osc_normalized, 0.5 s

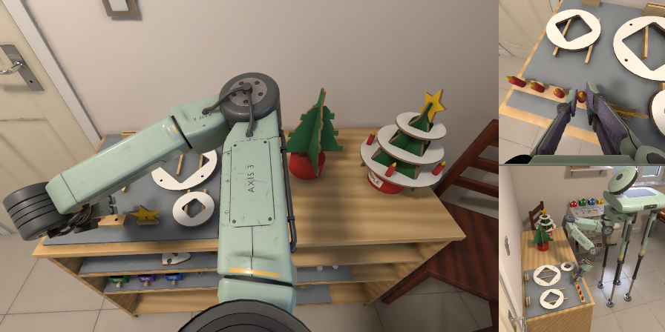R 600 342 89, 58 15 -80, 26 -97 0, 15. Base. Head -3 46. Camera 237 -4 595, 70 -3 -72, -5 -100 0

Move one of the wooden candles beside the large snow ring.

[0.222, -0.159, 0.008, -0.009, -0.006, 0.000, 0.86, 0.000, 0.000, 0.000, 0.000, 0.000]
